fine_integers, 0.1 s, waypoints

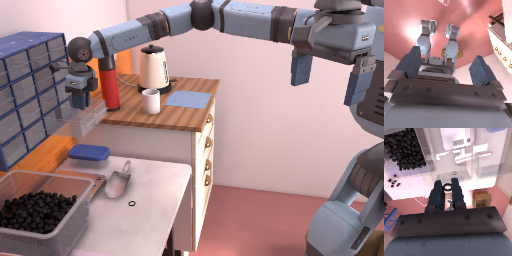R 655 -741 1115, 12 -12 -99, -71 -70 0, 16. L 430 -43 1338, 0 0 -100, 0 -100 0, 94. Camera 899 268 1529, -49 -74 -46, -83 55 -1
65529,-74118,111496,28346,-11803,2349,1649,43032,-4329,133850,31414,3,-3,9400

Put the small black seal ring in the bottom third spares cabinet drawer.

66646,-76013,111484,28291,-11775,2430,84,43040,-4338,133860,31415,5,-7,9400
